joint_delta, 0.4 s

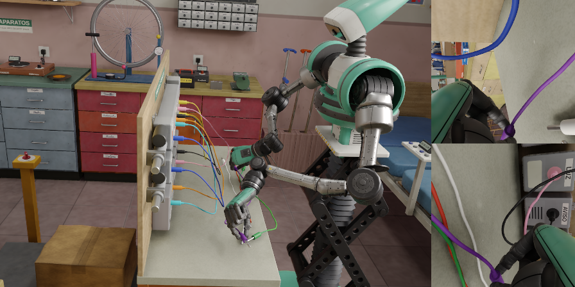R joints 45 31 -94 110 -5 -103 56, 374 -129 869, 13 -67 -73, 98 22 -2, 3, tips 14 34 125, 16 58 127, 6 44 63, -10 42 57, -22 41 51. L joints 6 39 -32 107 -20 -94 38, 397 372 879, -23 65 -73, -94 -34 -1, 2, tips 15 -35 125, 15 -60 126, 6 -44 65, -10 -42 58, -22 -41 53. Torso joints 375. Base. Camera 561 1454 1590, -6 -93 -36, -100 4 6

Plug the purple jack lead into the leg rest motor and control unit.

R579682522676577581345497t502514496i502486496m500500500r500501500l500500500 L502521437652478473433498t501488496i502512496m500500498r500500500l500499500 B500500500
